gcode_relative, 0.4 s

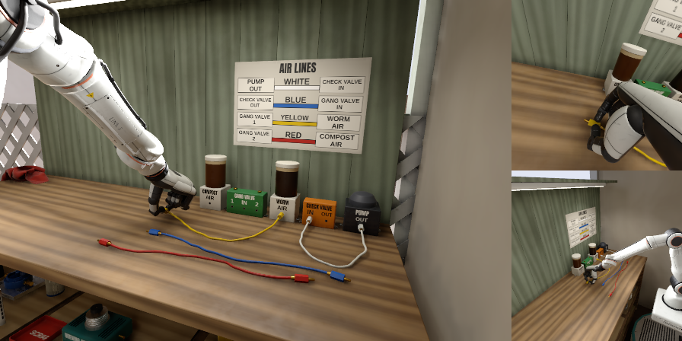R 697 230 21, 15 33 -93, 96 -28 5, 0, tips 24 50 155, 26 78 157, 9 63 89, -14 61 80, -31 59 73. Base. Camera 6 -312 329, 93 32 -19, 34 -94 4

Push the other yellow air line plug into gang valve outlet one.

G91 G1 X-11.4 Y-25.0 Z34.8 A-0.7 B0.9 C-15.5 S0.2
M100 (thumb) 1.0 6.8 -3.6
M100 (index) 2.3 -5.6 -3.6
